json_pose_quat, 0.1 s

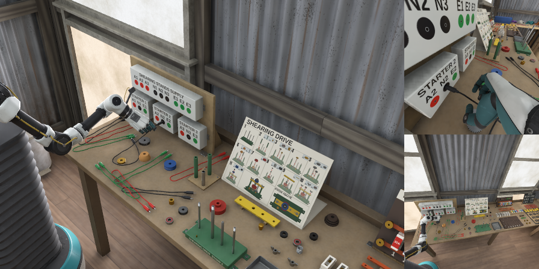R 558 -473 85, 53 -6 -85, -13 -99 -1, 17, tips 16 24 107, 17 69 109, 7 44 66, -10 42 58, -22 41 53. Base. Camera -724 -1572 1271, 68 43 -59, 53 -85 0
{"arm": {"position": [0.558, -0.473, 0.085], "rotation": [0.013, 0.959, -0.066, 0.277], "gripper": 0.017, "thumb": [0.016, 0.024, 0.107], "index": [0.017, 0.069, 0.109], "middle": [0.007, 0.044, 0.066], "ring": [-0.010, 0.042, 0.058], "little": [-0.022, 0.041, 0.053]}, "base": [0.000, 0.000, 0.000]}

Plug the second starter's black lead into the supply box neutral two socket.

{"arm": {"position": [0.538, -0.460, 0.086], "rotation": [-0.006, 0.964, 0.015, 0.264], "gripper": 0.040, "thumb": [0.013, 0.009, 0.116], "index": [0.015, 0.086, 0.118], "middle": [0.007, 0.044, 0.072], "ring": [-0.010, 0.041, 0.064], "little": [-0.021, 0.040, 0.056]}}
